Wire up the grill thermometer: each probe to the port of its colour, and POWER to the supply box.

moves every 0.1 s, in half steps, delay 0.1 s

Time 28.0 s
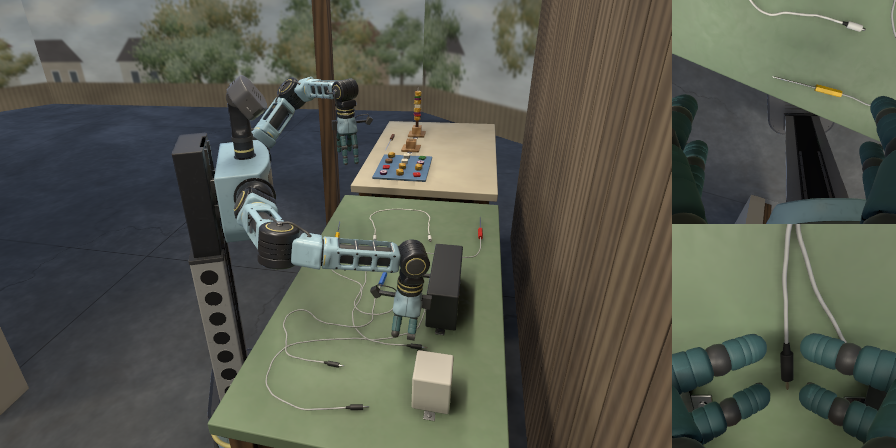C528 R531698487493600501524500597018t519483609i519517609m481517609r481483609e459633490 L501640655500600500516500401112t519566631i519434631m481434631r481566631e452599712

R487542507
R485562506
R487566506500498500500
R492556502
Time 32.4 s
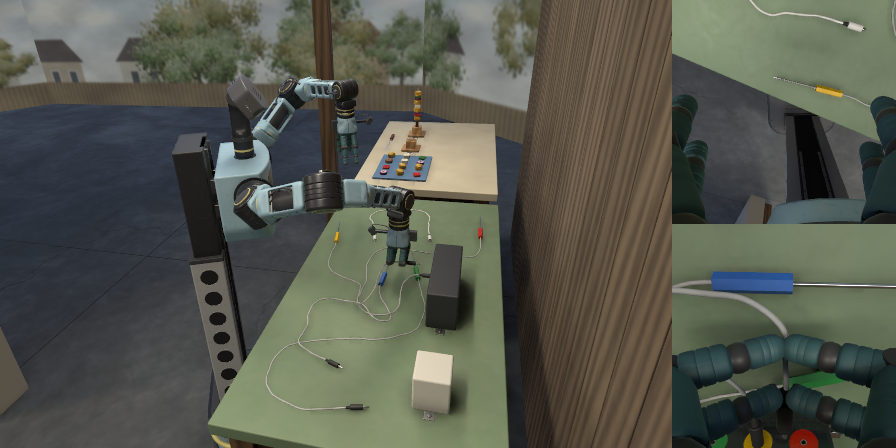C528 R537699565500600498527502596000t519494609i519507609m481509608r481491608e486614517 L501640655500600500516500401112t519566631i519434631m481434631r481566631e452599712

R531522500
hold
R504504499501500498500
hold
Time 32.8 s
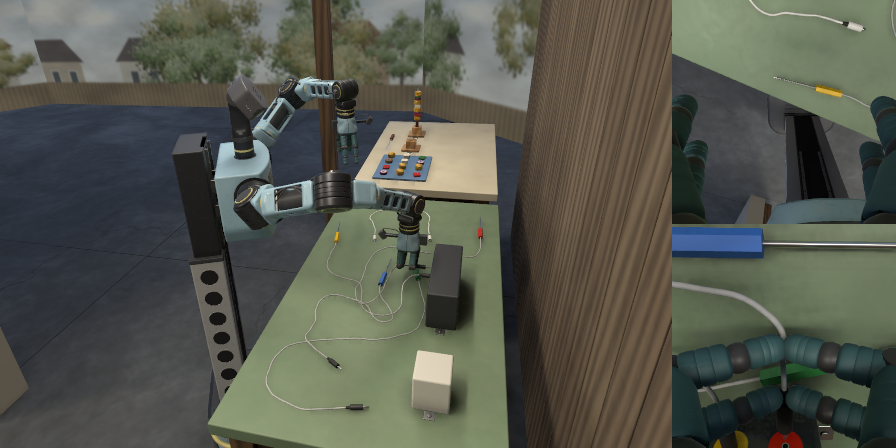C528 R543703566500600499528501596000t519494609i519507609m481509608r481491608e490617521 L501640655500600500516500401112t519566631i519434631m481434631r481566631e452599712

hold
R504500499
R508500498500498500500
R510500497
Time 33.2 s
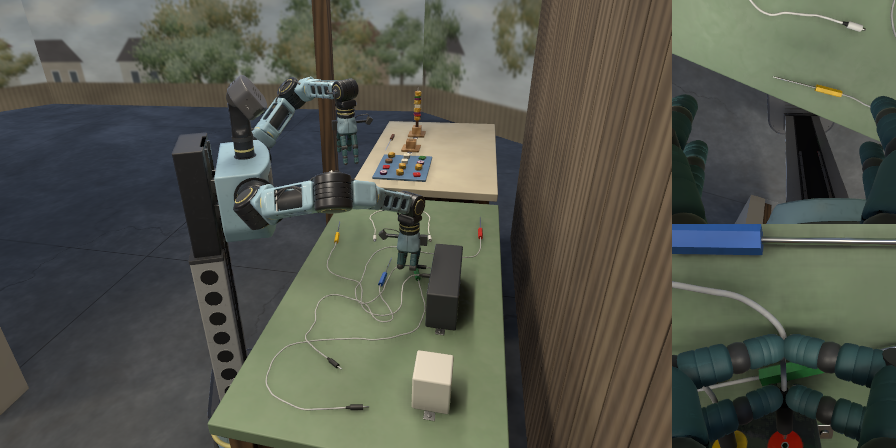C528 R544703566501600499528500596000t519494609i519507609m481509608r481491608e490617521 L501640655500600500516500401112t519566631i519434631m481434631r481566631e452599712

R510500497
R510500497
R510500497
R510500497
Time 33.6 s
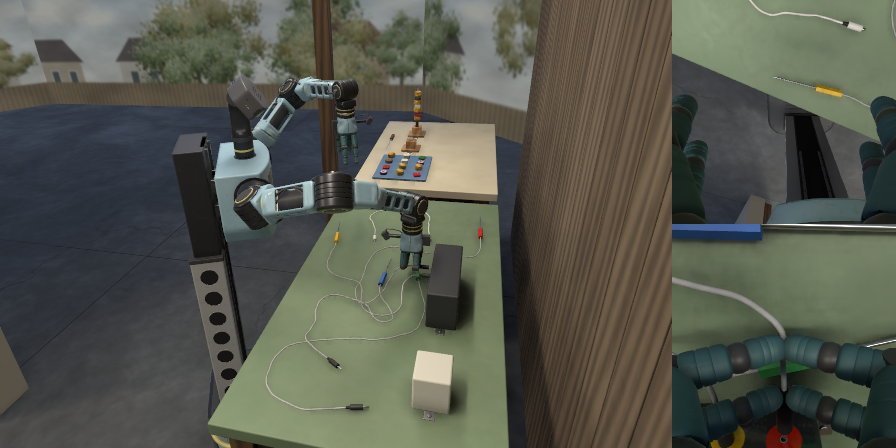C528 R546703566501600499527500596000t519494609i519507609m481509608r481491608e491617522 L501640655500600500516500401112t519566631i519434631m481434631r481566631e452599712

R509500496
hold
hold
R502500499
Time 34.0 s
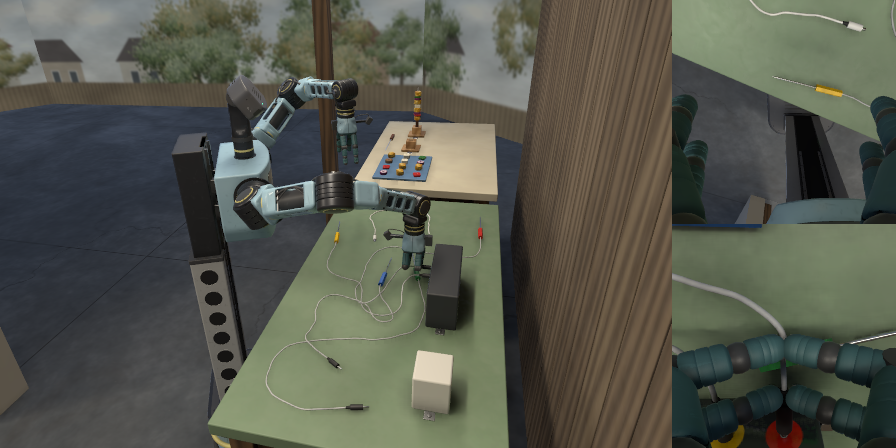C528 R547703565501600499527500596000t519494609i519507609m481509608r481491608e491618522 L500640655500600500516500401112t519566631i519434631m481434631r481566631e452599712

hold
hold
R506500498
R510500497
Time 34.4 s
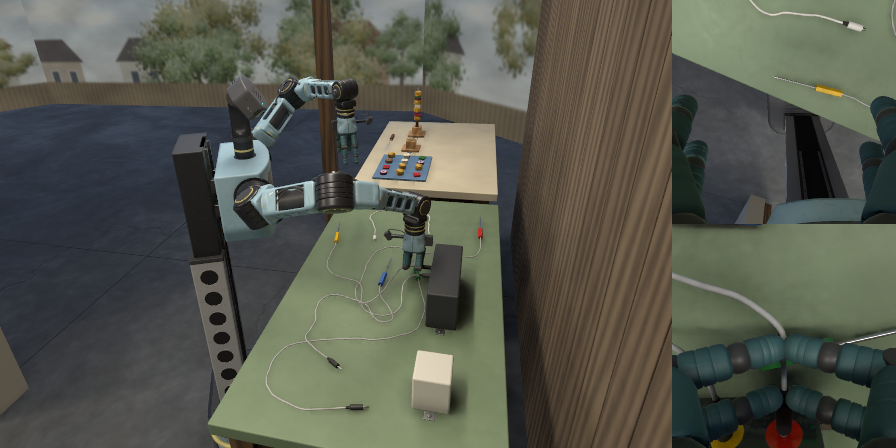C528 R547703565501600499527500596000t519494609i519507609m481509608r481491608e491618523 L500640655500600500516500401112t519566631i519434631m481434631r481566631e452599712

R514500496
R515498494
R517500493
R519500493
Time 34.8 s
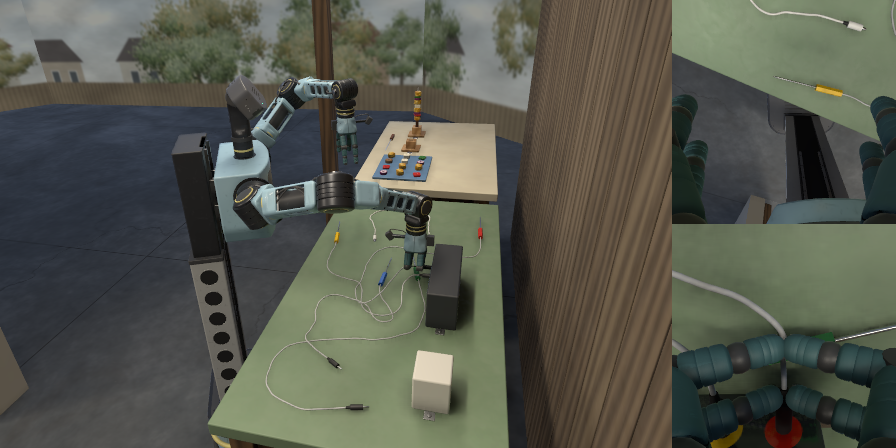C528 R549703565501600499527500596000t519494609i519507609m481509608r481491608e492618523 L500640655500600500516500401112t519566631i519434631m481434631r481566631e452599712

hold
hold
R514502496
hold
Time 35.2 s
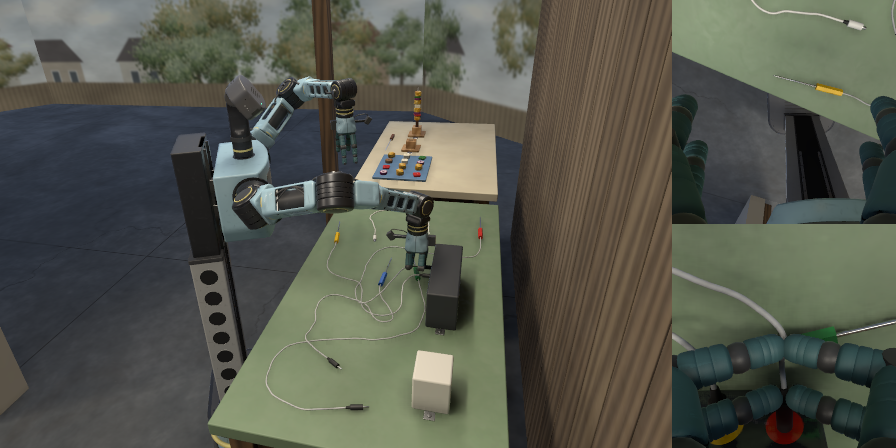C528 R549703564501600499527500596000t519494609i519506609m481509608r481491608e492618524 L500640655500600500516500401112t519566631i519434631m481434631r481566631e452599712

hold
R508500498
R502500499
R498502501
R496502501
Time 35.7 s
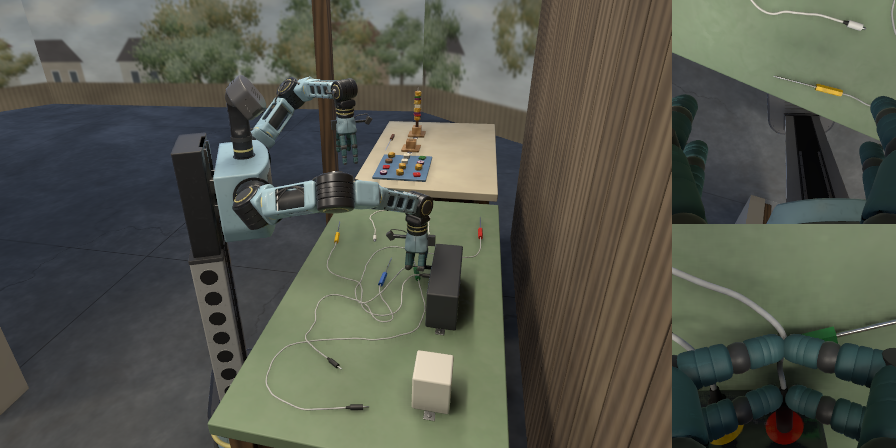C528 R549703564502600499527500596000t519494609i519506609m481509608r481491608e492618523 L500640655500600500516500401112t519566631i519434631m481434631r481566631e452599712

R496500501
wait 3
Rt500503498i500495496m500496497r500504497
Rt500497499i500501499m500501499r500499499
Rt500491500i500508500m500507500r500494500
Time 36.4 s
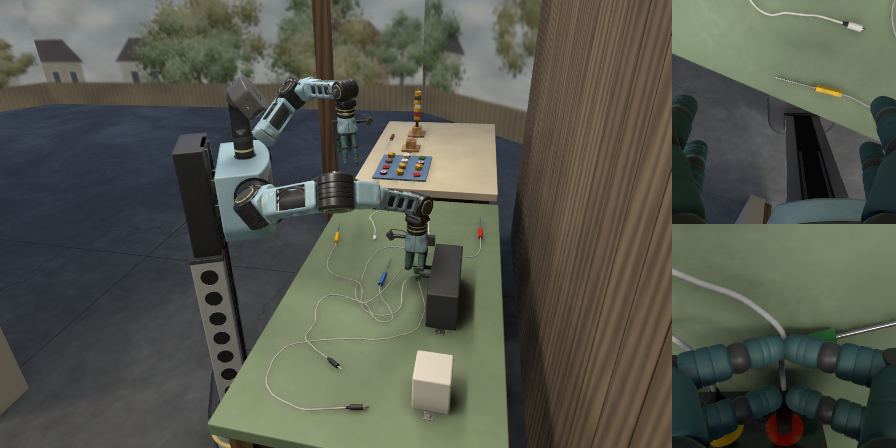C528 R549703565501600499527500596000t519494609i519506609m481509608r481491608e492618523 L501640655500600500516500401112t519566631i519434631m481434631r481566631e452599712

Rt500490501i500510501m500508501r500492501
Rt500492501i500510501m500508501r500492501
Ri500506501m500504501r500496501
hold
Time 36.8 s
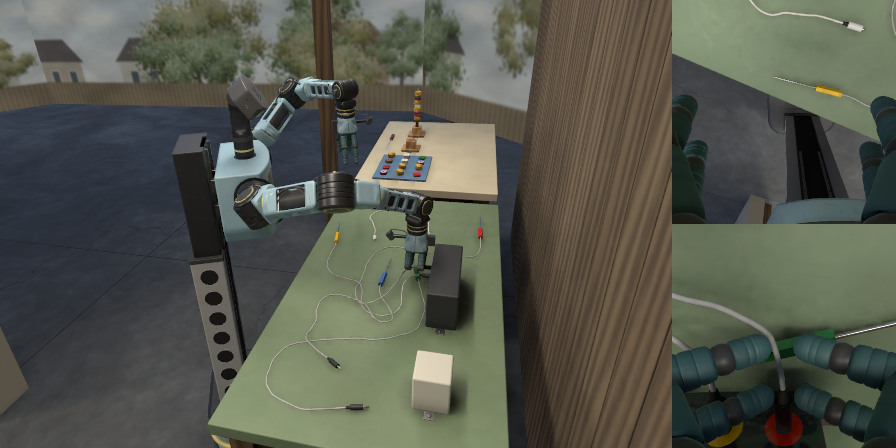C528 R549703565501600499527500596016t519484609i519516609m481516609r481483609e492618523 L501640655500600500516500401112t519566631i519434631m481434631r481566631e452599712

Ri500501500
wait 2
R500500500
hold
R496492501
R490476503e493496489
R477458490
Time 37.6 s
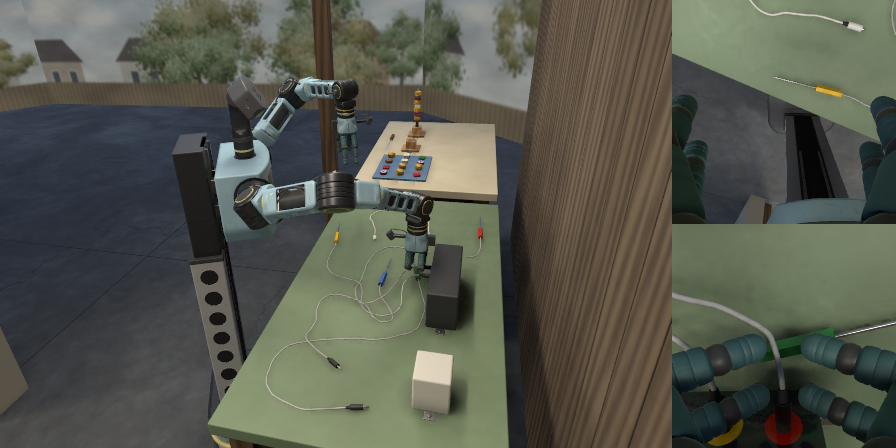C528 R549702565501600499527500596018t519483609i519517609m481517609r481483609e491617523 L501640655500600500516500401112t519566631i519434631m481434631r481566631e452599712

R458444468500502500500
R442450437500504500500
R428466409501510502500
R421484391501516504500
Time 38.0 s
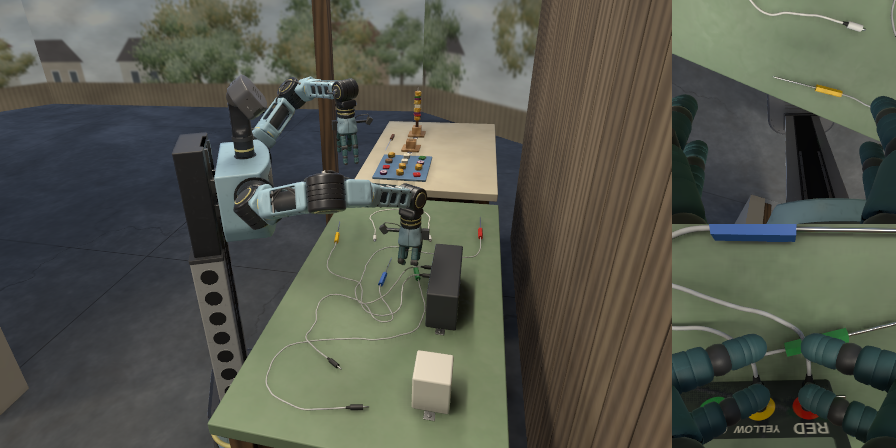C528 R541694557501600500529500596018t519483609i519517609m481517609r481483609e483615512 L500640655500600500516500401112t519566631i519434631m481434631r481566631e452599712

R419494381501520504500e400540396
R418500377499522504500
R416502378499524504500
R416502379500528506500
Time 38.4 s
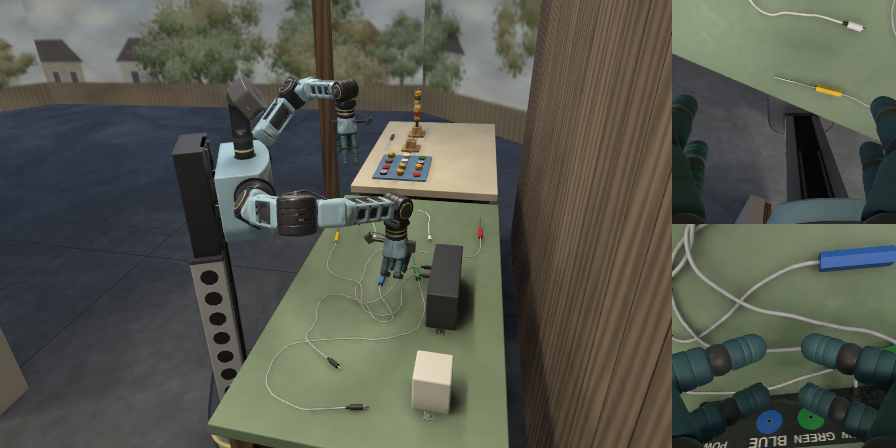C528 R530693539500600500539499592019t519483609i519517609m481517609r481483609e470620499 L501640655500600500516500401112t519566631i519434631m481434631r481566631e452599712

R417502383502528506500
R420504385502528506500e398700473
R418506385502530506500e404674498
R414508380500532506500e405614509
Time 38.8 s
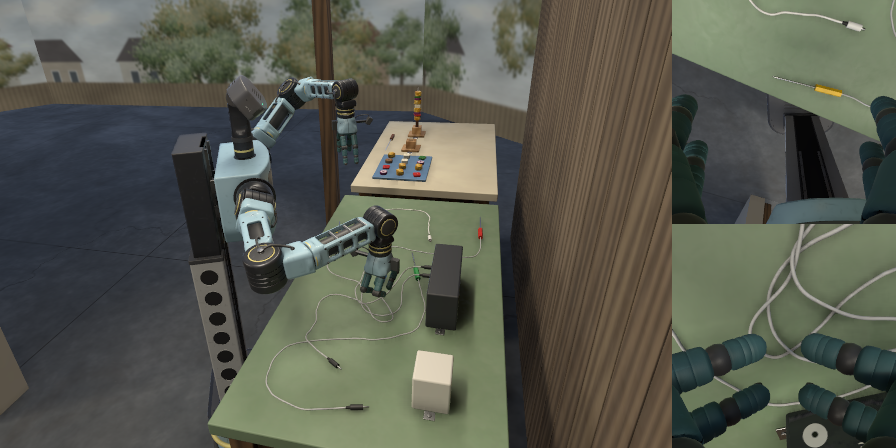C528 R517692520499600503552498585019t519483609i519517609m481517609r481483609e450647488 L501640655500600500516500401112t519566631i519434631m481434631r481566631e452599712

R411508377498532507500e403564509
R409506375498530507500e405528507
R409506375498528507500e409514508
R411506377497526505500e420512511
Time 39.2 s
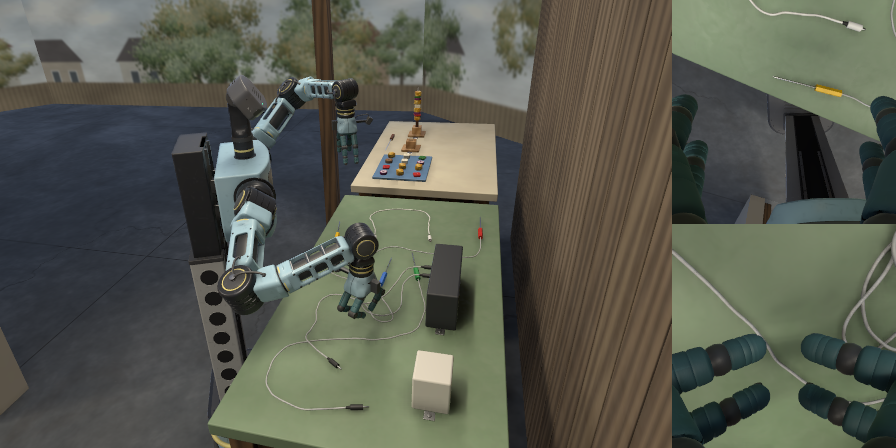C528 R503693500497600505566498575019t519483609i519517609m481517609r481483609e434663489 L500640655500600500516500401112t519566631i519434631m481434631r481566631e452599712

R414506380499524504500
R422504394499518504500
R436504414499514504500
R453504440
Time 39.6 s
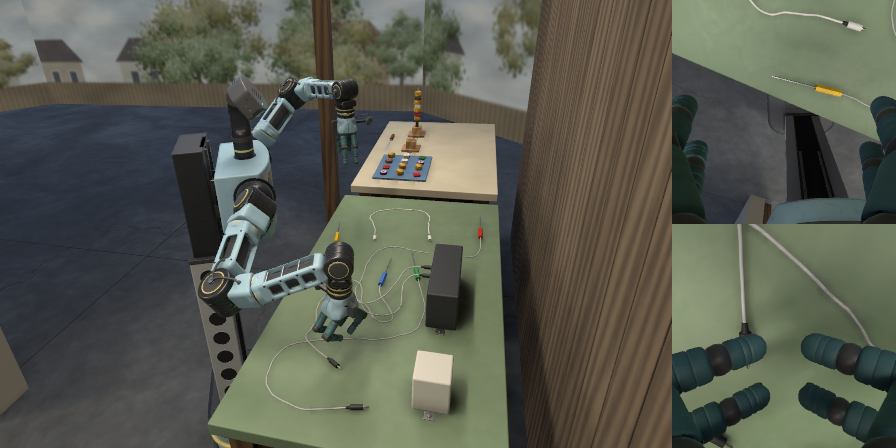C528 R490694481496600506575499566019t519483609i519517609m481517609r481483609e422665492 L500640655500600500516500401112t519566631i519434631m481434631r481566631e452599712

hold
hold
hold
R498500499
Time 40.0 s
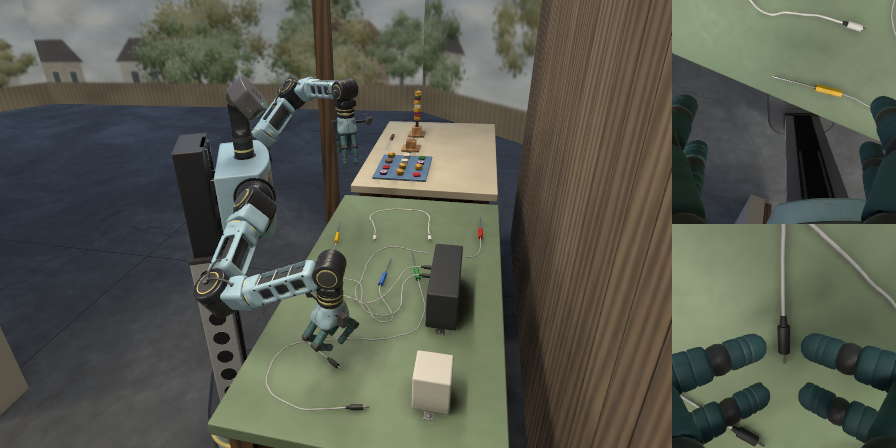C528 R485695475495600505577500564019t519483609i519517609m481517609r481483609e419666493 L500640655500600500516500401112t519566631i519434631m481434631r481566631e452599712

hold
R496502501
R492514510
R485530521
R477552529
R471568532499498498500
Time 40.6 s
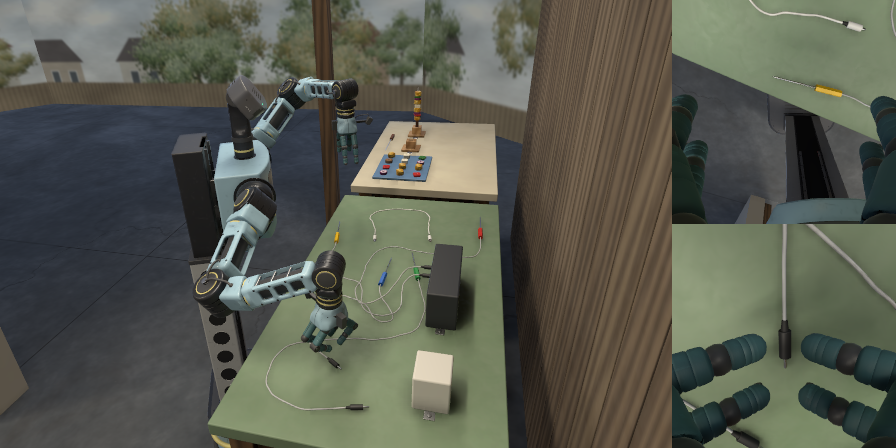C528 R484696477495600505577501564019t519483609i519517609m481517609r481483609e418667493 L500640655500600500516500401112t519566631i519434631m481434631r481566631e452599712

R478572527
R486564516
R494550508
R497536503
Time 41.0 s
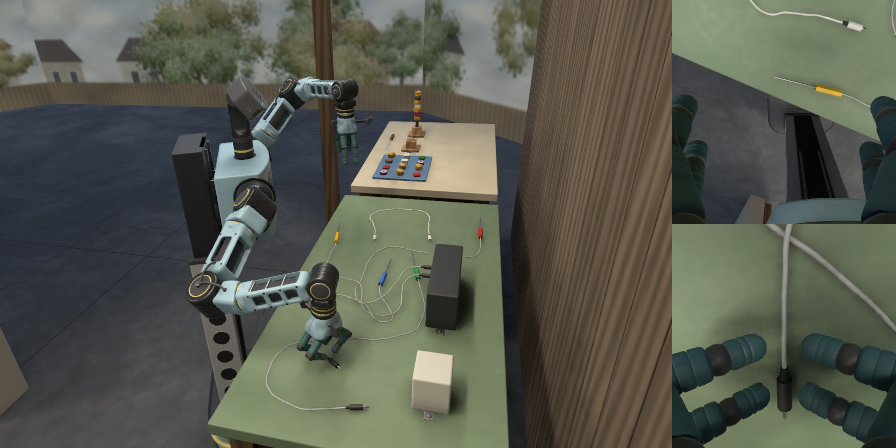C528 R481707481496600505576500565019t519483609i519517609m481517609r481483609e412671497 L500640655500600500516500401112t519566631i519434631m481434631r481566631e452599712

R498520501
hold
Rt500505500i500495500m500496501r500504501
Rr500504501
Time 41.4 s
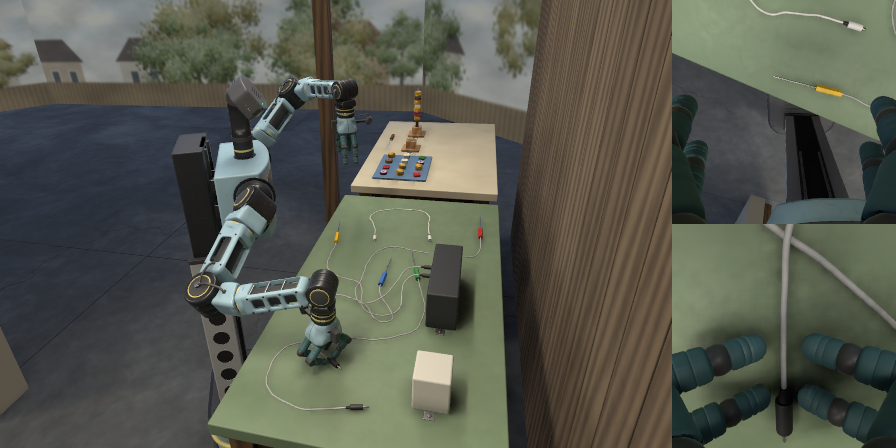C528 R481711481496600504576500565019t519483609i519517609m481517608r481483608e411672498 L500640655500600500516500401112t519566631i519434631m481434631r481566631e452599712

Rt500505500i500495500m500496501r500504501
Rt500505499i500495499m500496501r500504501
Rt500505500i500495500m500496502r500504502
Rt500505500i500495500
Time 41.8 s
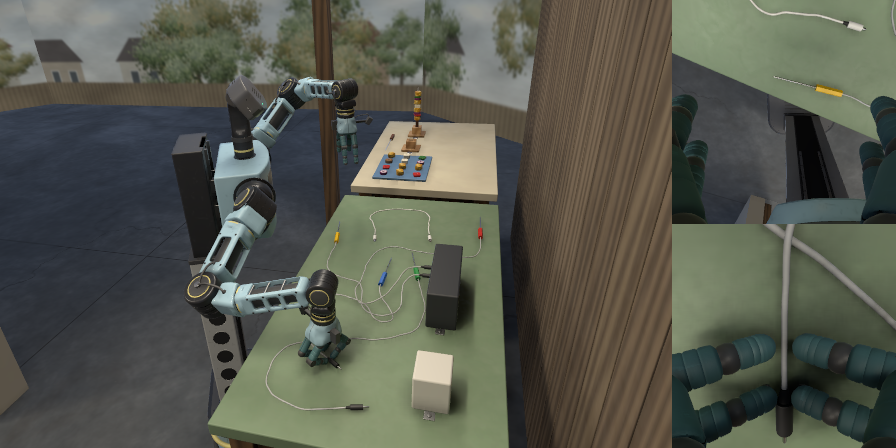C528 R481711481496600504576500565007t519488609i519512609m481512608r481488608e411672498 L500640655500600500516500401112t519566631i519434631m481434631r481566631e452599712

Rt500505500i500495500m500501501r500499501
Rt500504500i500495500m500502501r500498501
Rt500501499i500498498m500498499r500502499
Rt500502497i500495496m500495498r500505498
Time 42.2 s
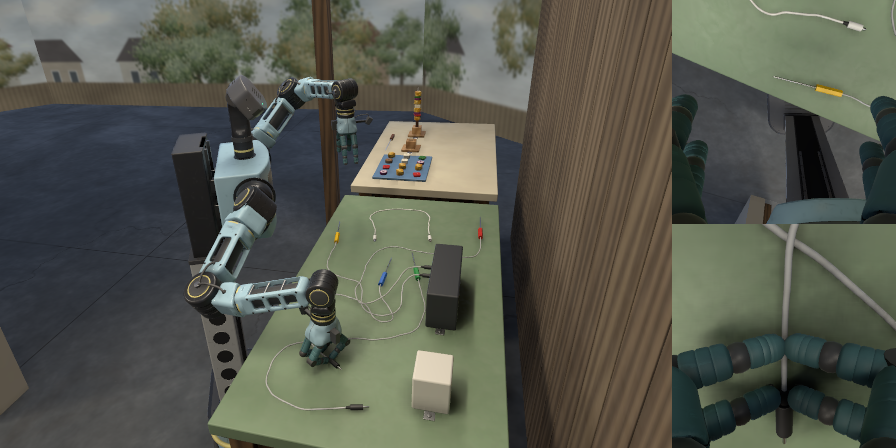C528 R481711481496600504576500565000t519494610i519507610m481510607r481490607e411672498 L500640655500600500516500401112t519566631i519434631m481434631r481566631e452599712

Rt500504496i500494495m500493497r500507497
Rt500504497
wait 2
R501494504
R503480510
R505456517501496502500
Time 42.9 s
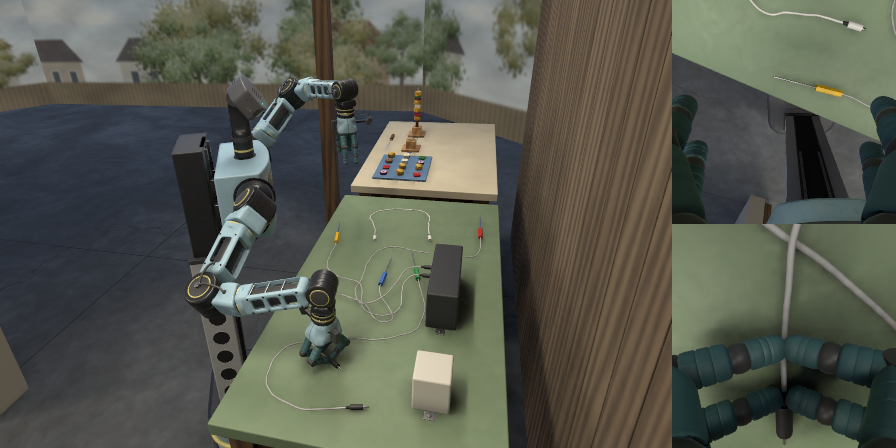C528 R481711481496600505576500565000t519494608i519507608m481509608r481491608e411672498 L500640655500600500516500401112t519566631i519434631m481434631r481566631e452599712

R507432525500494500500
R515418540500488500500
R527418555499482498500e533472475
R549442576498476499500e548466469
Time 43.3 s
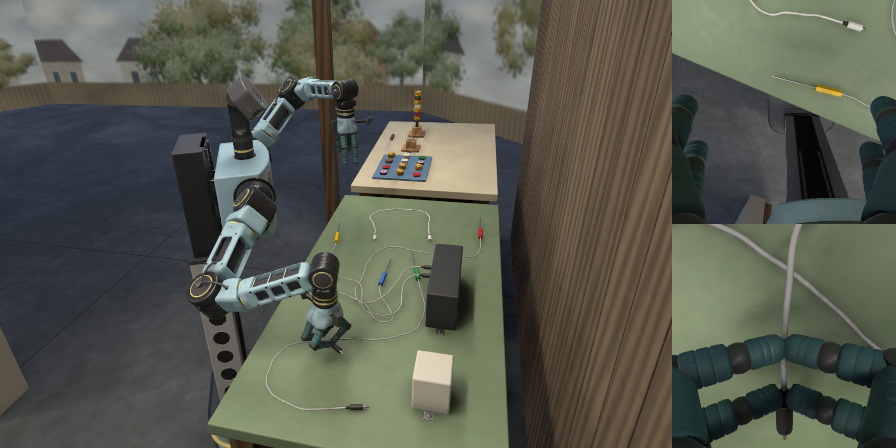C528 R483699487496600504572500569000t519494608i519507608m481509608r481491608e414670496 L500640655500600500516500401112t519566631i519434631m481434631r481566631e452599712

R568470592498472499500e562462467
R582494605499468498500e576460467
R586502607499466496500
R589504609499464496500
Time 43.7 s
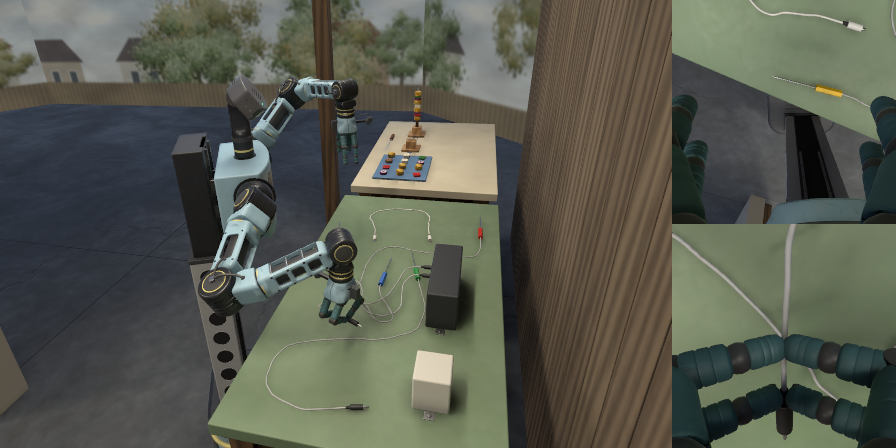C528 R494695501496600502562501579000t519494608i519507608m481509608r481491608e422665491 L500640655500600500516500401112t519566631i519434631m481434631r481566631e452599712

R587504611498464494500
R589504611500466494500
R589506609500468494500
R592508604501470496500
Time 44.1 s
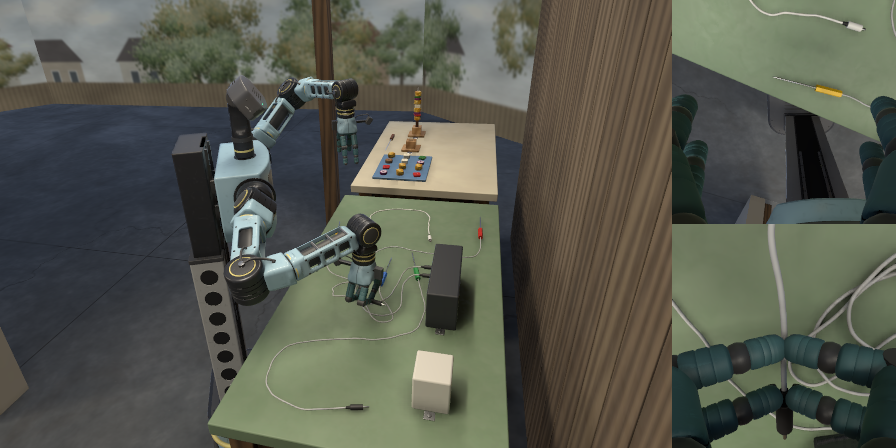C528 R509696518498600499545502590000t519494608i519507608m481509608r481491608e439654487 L501640655500600500516500401112t519566631i519434631m481434631r481566631e452599712

R595514595501472496500
R598524571501478496500
R597534545503482495500
R581536518e574440546
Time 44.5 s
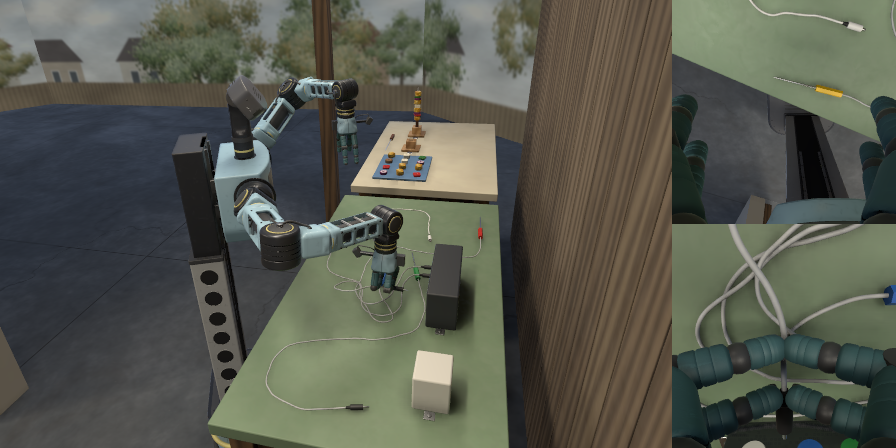C528 R524698533498600498531502595000t519494608i519507608m481509608r481491608e460634491 L501640655500600500516500401112t519566631i519434631m481434631r481566631e452599712

R561530503e551460536
R536518495501498496500e526478520
Re511488510
hold
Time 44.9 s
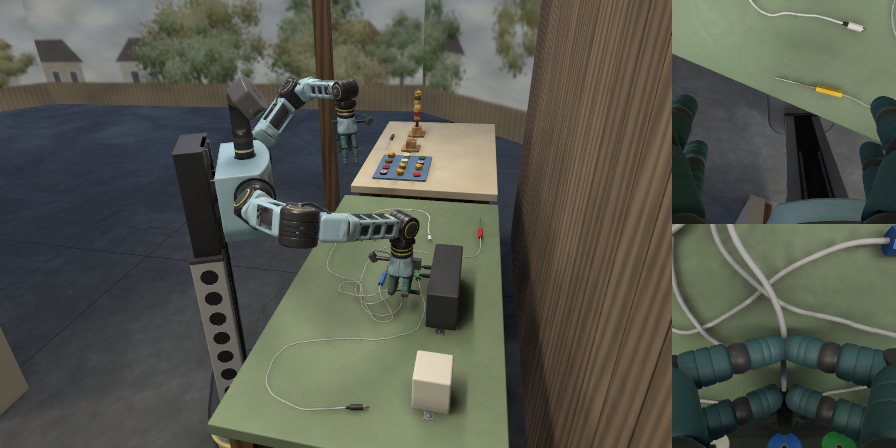C528 R534703534500600499527501596000t519494608i519507608m481509608r481491608e470626497 L501640655500600500516500401112t519566631i519434631m481434631r481566631e452599712

hold
hold
hold
R504502499499500498500
R508502498
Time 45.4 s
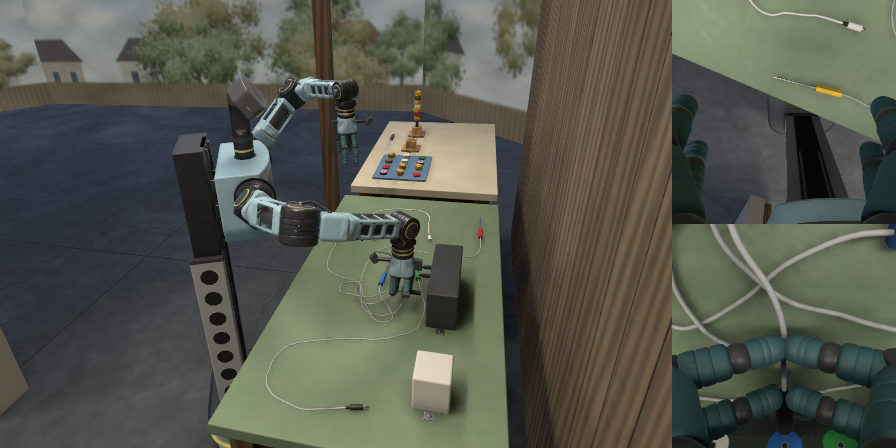C528 R535703533500600499527500596000t519494608i519507608m481509608r481491608e471625498 L501640655500600500516500401112t519566631i519434631m481434631r481566631e452599712

R512502497
R512500497
R510500497
R510500497
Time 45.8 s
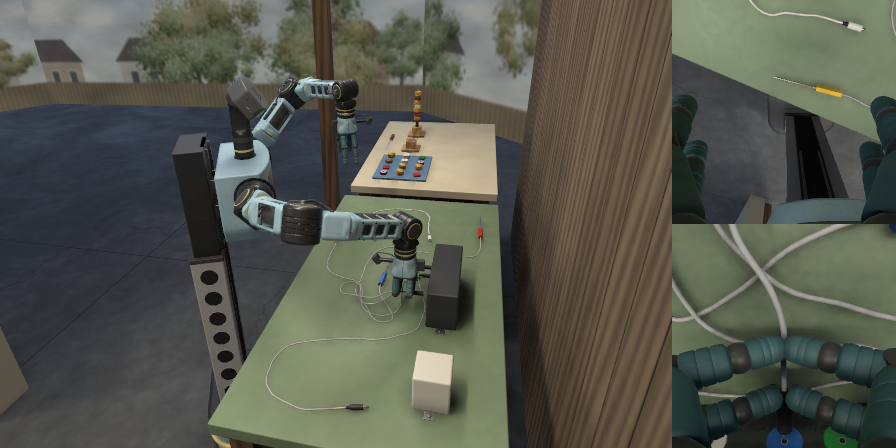C528 R537703533501600499527500596000t519494608i519507608m481509608r481491608e472625499 L501640655500600500516500401112t519566631i519434631m481434631r481566631e452599712

R510500497
R510500497
hold
hold
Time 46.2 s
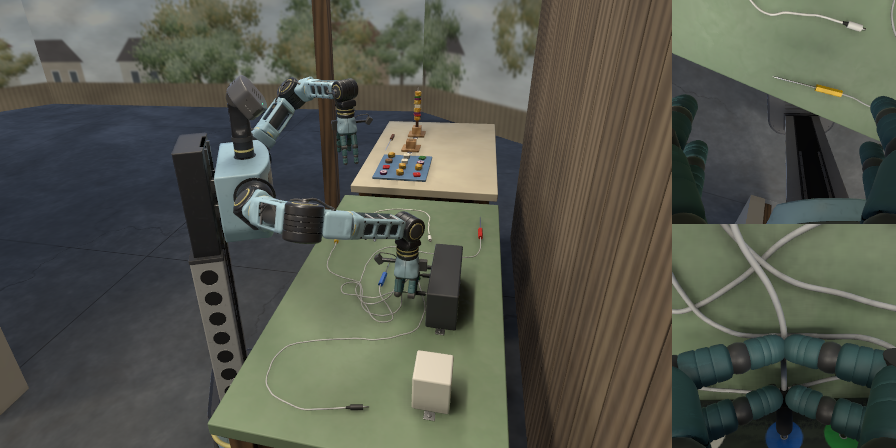C528 R538703533501600499527500596000t519494608i519507608m481509608r481491608e473625500 L500640655500600500516500401112t519566631i519434631m481434631r481566631e452599712

hold
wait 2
R503500497
R509500496
R513500494e509488510
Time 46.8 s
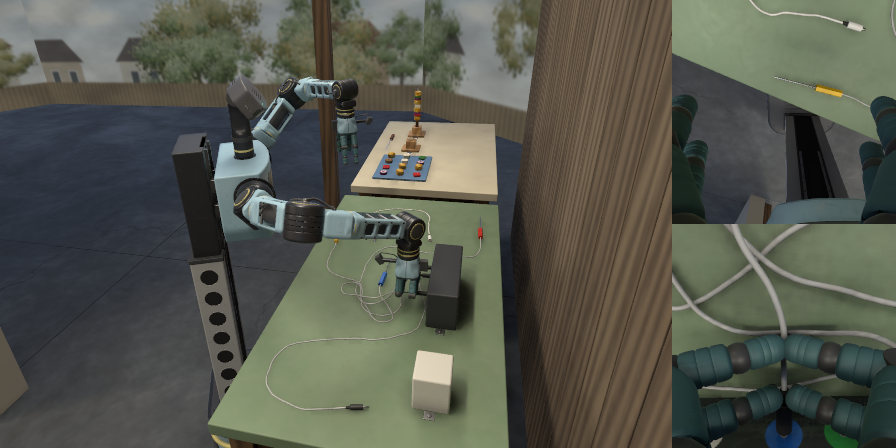C528 R539703532501600499527500596000t519494608i519507608m481509608r481491608e473625500 L500640655500600500516500401112t519566631i519434631m481434631r481566631e452599712

R515500496e512486513
R517500495e512486513
R519500495
hold
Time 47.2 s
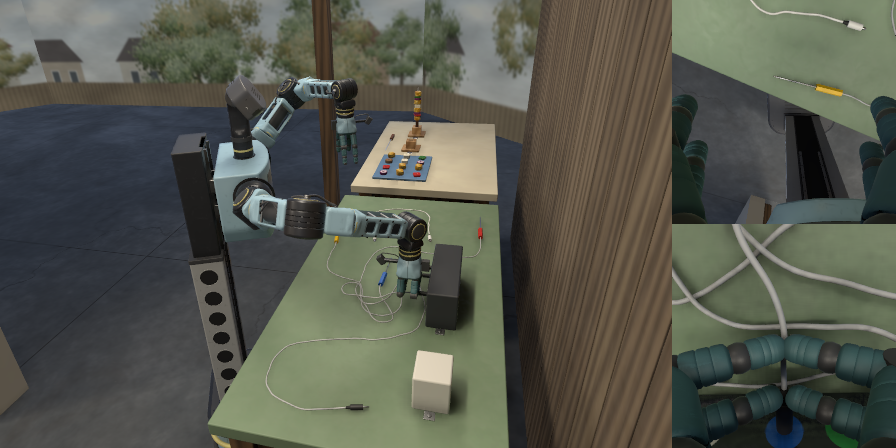C528 R540703532501600499527500596000t519494608i519507608m481509608r481491608e475623501 L500640655500600500516500401112t519566631i519434631m481434631r481566631e452599712

R512500497
hold
R512502497
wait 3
R506502498
R502502499
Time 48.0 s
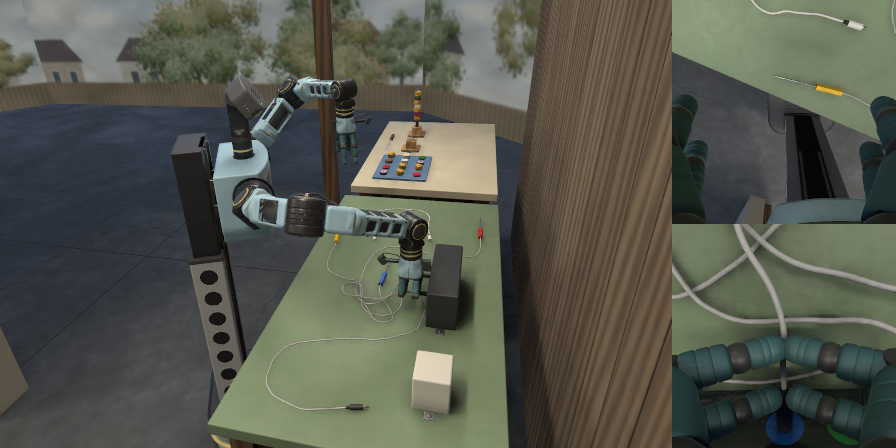C528 R541703532502600499527500596000t519494608i519507608m481509608r481491608e475622502 L500640655500600500516500401112t519566631i519434631m481434631r481566631e452599712

R498502501
R496502501
R496502501
hold
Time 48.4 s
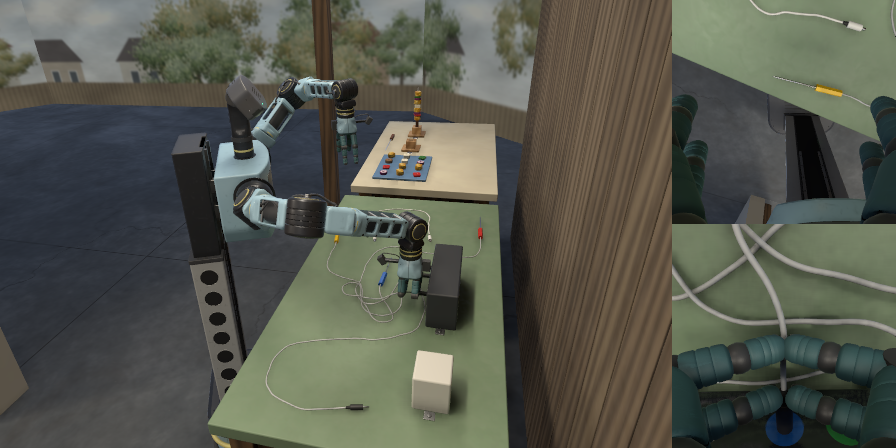C528 R540703532502600499527500596000t519494608i519507608m481508608r481491608e475622501 L500640655500600500516500401112t519566631i519434631m481434631r481566631e452599712

hold
hold
Rt500502498i500496497m500496497r500505497
Rt500497500i500502499m500501499r500499499
Rt500491501i500508501m500506501r500494501
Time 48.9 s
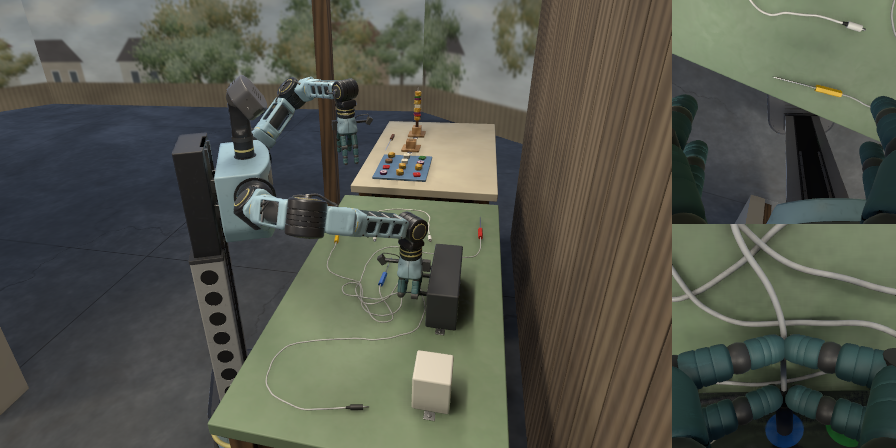C528 R540703532501600499527500596000t519494608i519507608m481509608r481491608e475622501 L501640655500600500516500401112t519566631i519434631m481434631r481566631e452599712

Rt500490501i500510501m500508501r500492501
Rt500492501m500508502r500492502
Rt500496500m500505501r500495501
Rm500502500r500498500
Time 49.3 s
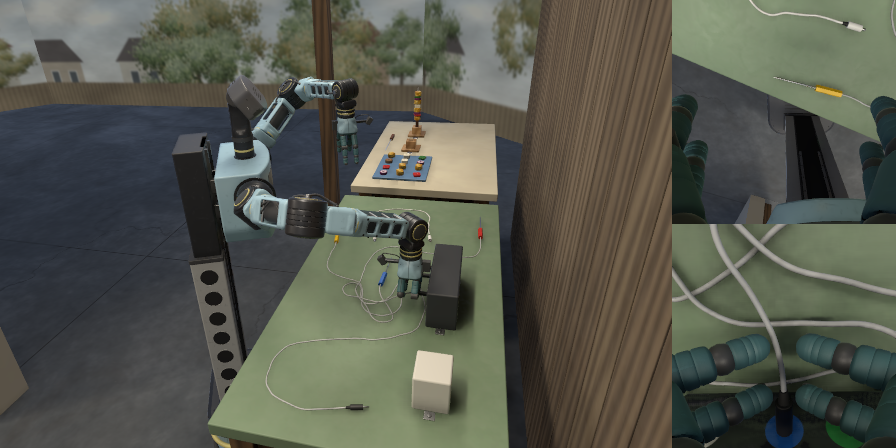C528 R540703532501600499527500596015t519484609i519516609m481516609r481484609e475623501 L501640655500600500516500401112t519566631i519434631m481434631r481566631e452599712

hold
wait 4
R496490501
R492476500
R483460490
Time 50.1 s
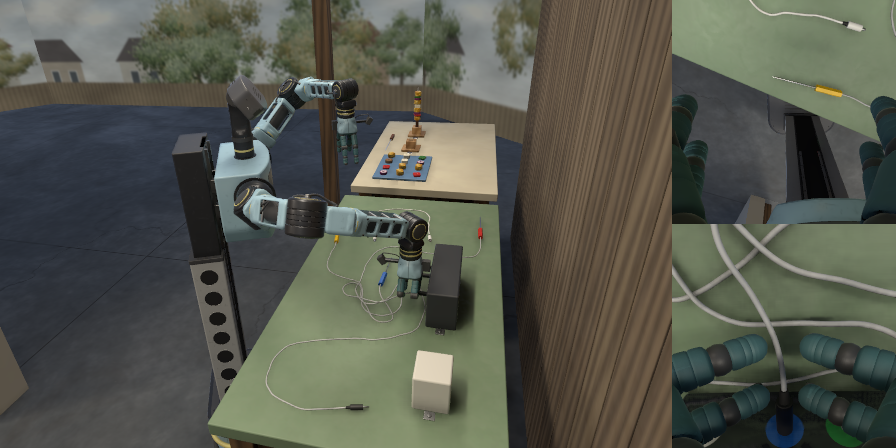C528 R540703532501600499527500596017t519483609i519517609m481517609r481483609e474622501 L501640655500600500516500401112t519566631i519434631m481434631r481566631e452599712

R469448469
R455450440500498500500
R447464411501496502500
R444480391501494502500
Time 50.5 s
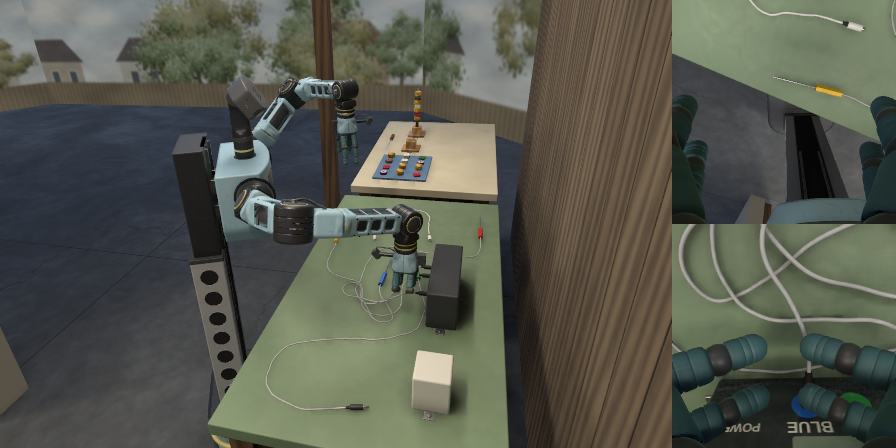C528 R534694524502600500526500596017t519483609i519517609m481517609r481483609e464626494 L500640655500600500516500401112t519566631i519434631m481434631r481566631e452599712

R442494381499492504500
R442500377499492504500
R442504375499492504500e434624484
R442504375500490506500e443604496
